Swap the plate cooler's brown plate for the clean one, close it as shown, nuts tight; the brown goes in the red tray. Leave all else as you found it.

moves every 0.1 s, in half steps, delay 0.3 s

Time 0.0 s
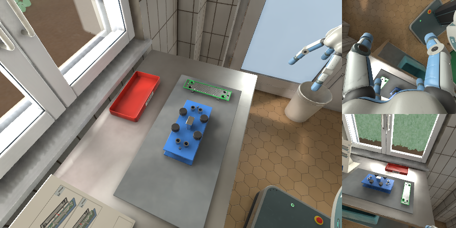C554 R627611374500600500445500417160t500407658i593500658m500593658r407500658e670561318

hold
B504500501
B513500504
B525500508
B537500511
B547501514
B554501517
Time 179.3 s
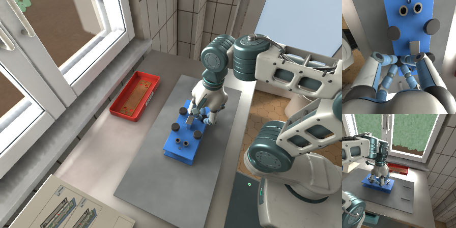C554 R527637345499600500488500599019t500481657i518500658m500518657r482500658e584562302

R500518500499624499500i503500502
R500518500499622499500r498500502
R500518500499622499500i503500501
R500518500500624500500t500501500
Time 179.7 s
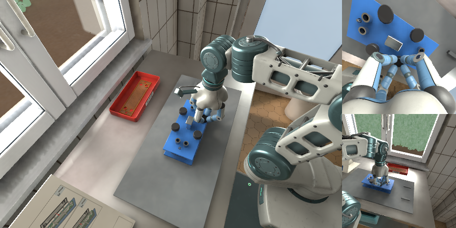C554 R527637345499600501571500571018t500481658i518500658m500518658r481500657e580561298

R500518500500624500500i503500501
R500518500499614499500m500502500r498500501
R500518500499572499500
R500518500500528500500t500501499
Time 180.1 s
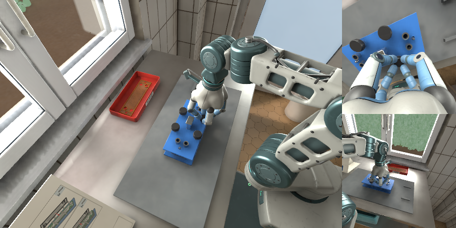C554 R527637345500600501599501489018t500481658i520500658m500518658r481500658e577561294

Ri499500500
R500516500
R500512500t500497499i503500499m500505501r494500501
R500488500t500496500m500506501
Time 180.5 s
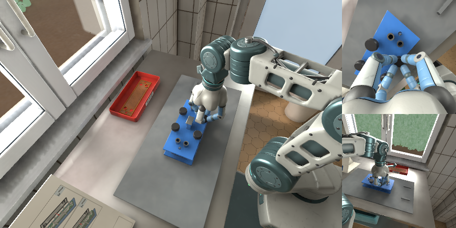C554 R527637345499600500585501448019t500481658i521500658m500519657r481500658e576561293

R500464500499492499500t500500501i499500499m500502501r498500501
R500460500500452500500t500505498i489500496m500490496r511500496
R497478500500408500500t500507497i488500495m500488495r513500494
R493494499500386500500t500505498i494500497m500492497r509500496
R491500497500380500500t500511495i486500492m500484491r516500491
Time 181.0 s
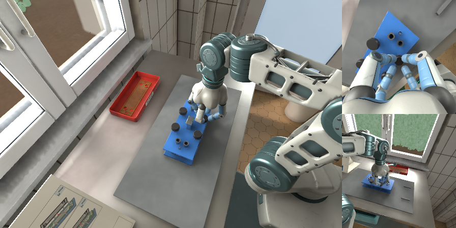C554 R527634345500600500587500450026t500478657i523500657m500523658r477500658e576561293

R490500496500380500500t500499500i499500500m500499500r501500500
R487500496500380500500t500505497i489500495m500489494r510500494
R486502495500382500500t500494504i508500505m500507504r491500505
R484502493500382500500m500507504
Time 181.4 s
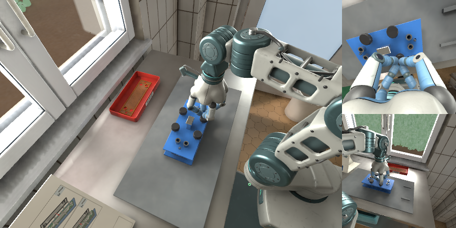C554 R526631345500600500597500525006t500487654i511500653m500512653r489500653e578561295

R481500493500380500500t500495503r492500504
R480500495500380500500
R479500493500382500500
R477500492500382500500
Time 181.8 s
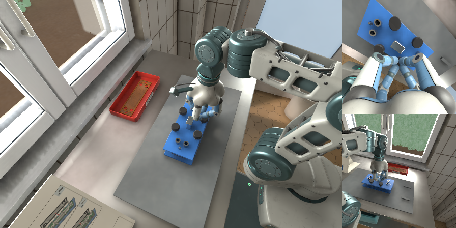C554 R523631344500600500542500591013t500483657i515500656m500515656r485500656e580561299

R477500492500380500500
R477502492500380500500
R477502492499382499500
R476500491499382499500
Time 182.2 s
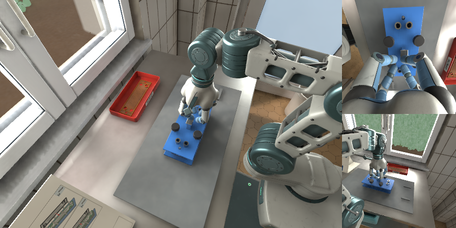C554 R518631342500600501456500590018t500481658i518500658m500518657r481500658e580561305

R476500491499382501500
R477500492499382501500
R477500492500380500500
R477500492500380500500
